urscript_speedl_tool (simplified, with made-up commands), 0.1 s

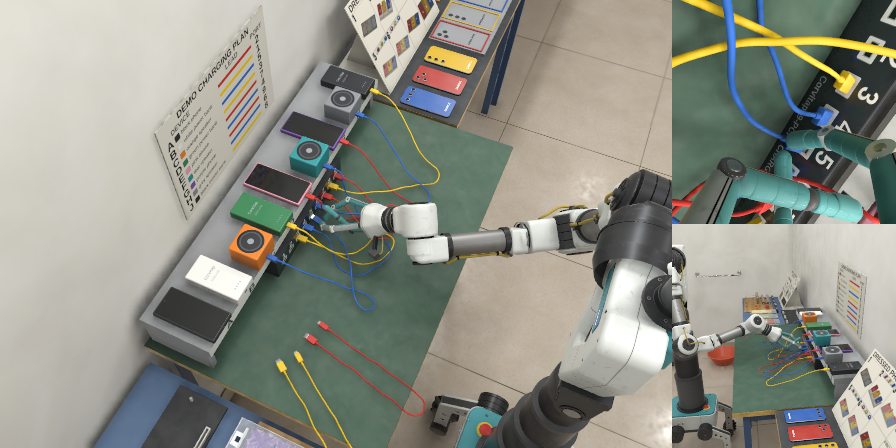R -43 1355 903, -74 57 36, -52 -82 25, 36, tips 0 54 154, 8 4 198, -9 4 198. Base. Camera 1385, -1 83 55, 100 1 0

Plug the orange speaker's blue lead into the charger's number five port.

speedl(in_tool([0.000, 0.000, 0.000, 0.00, 0.00, 0.00]), a=5)
rq_move(193)
set_thumb([0.000, 0.000, 0.000])
set_index([0.020, 0.010, 0.004])
set_middle([-0.019, 0.015, 0.004])
set_base([0.000, 0.000, 0.00])
